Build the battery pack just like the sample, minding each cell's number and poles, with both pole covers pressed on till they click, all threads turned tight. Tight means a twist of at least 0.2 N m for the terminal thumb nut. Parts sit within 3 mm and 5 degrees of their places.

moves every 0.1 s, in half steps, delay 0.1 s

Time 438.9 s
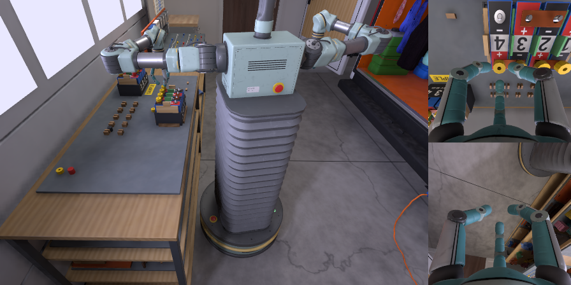C540 R637622572500600500402500518034t500475646i522512647m478512647e684574521 L430633543500600500550500413035t500526646i522487647m477488646e399582480

L501474498
hold
hold
hold
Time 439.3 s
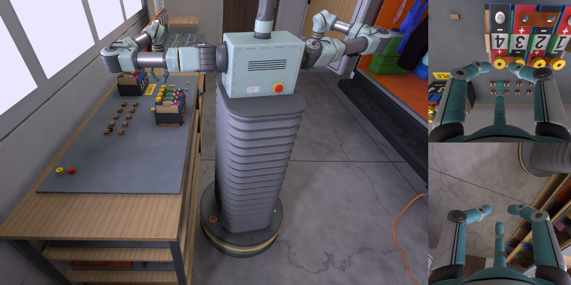C540 R637622572500600500402500518034t500475646i522512647m478512647e684574521 L430630543500600500550500413035t500526646i522487647m477488646e399581481

hold
hold
hold
L498500499
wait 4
B496501503
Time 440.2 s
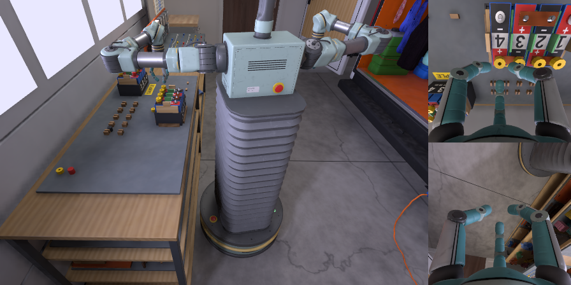C540 R637622572500600500402500518034t500475646i522512647m478512647e684574521 L429630543500600500550500413035t500526646i522487647m477488646e399581481

B485504511
B470507522
L499494489503500500500 B456510533
B446512540
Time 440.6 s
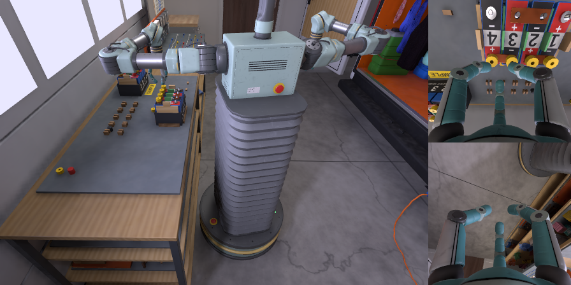C540 R633623569500600499401500514034t500475646i522512647m478512647e681574517 L427630532500600499553499415035t500526646i522487647m477488646e398581461

L497496488 B442513542
B444512540
B453510535
B466507526
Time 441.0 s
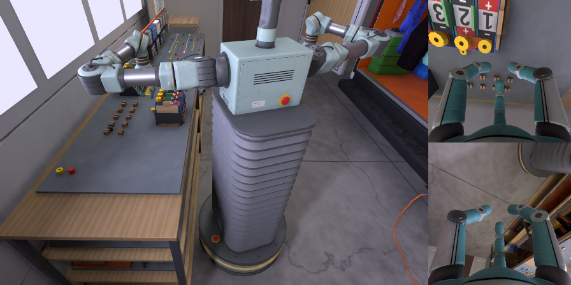C540 R618621550500600501400500501034t500475646i522512647m478512647e674574510 L419630487500600501564501423036t500526646i522487647m477488646e399581422

B482504514
hold
hold
hold
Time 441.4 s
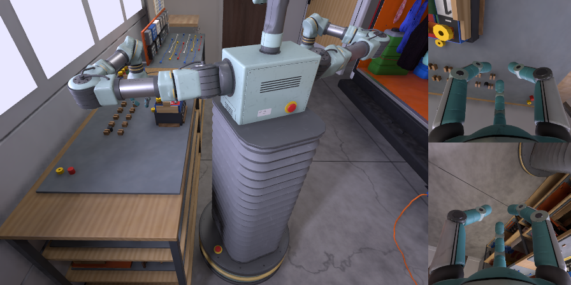C540 R617622549500600500400500499034t500475646i522512647m478512647e673573509 L419630481500600500565500424036t500526646i522487647m477488646e400582415

hold
hold
hold
hold
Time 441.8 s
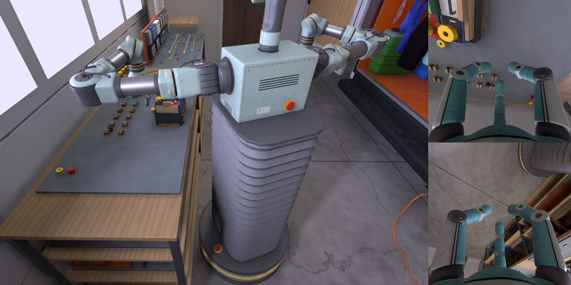C540 R617622549500600500400500499034t500475646i522512647m478512647e673574508 L418630481500600500565500424036t500526646i522487647m477488646e400581414

hold
hold
hold
hold
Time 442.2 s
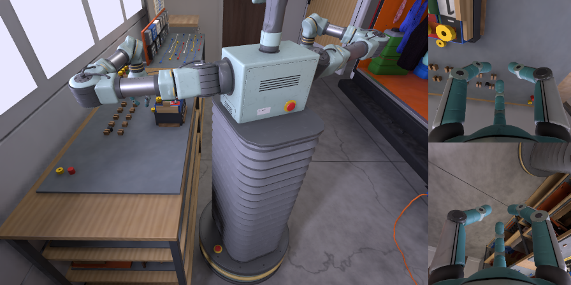C540 R616622550500600500400500499034t500475646i522512647m478512647e673574508 L418630482500600500565500424036t500526646i522487647m477488646e400581414

hold
L487504484500478500500
L470510474500454500500
L451518459500428500500
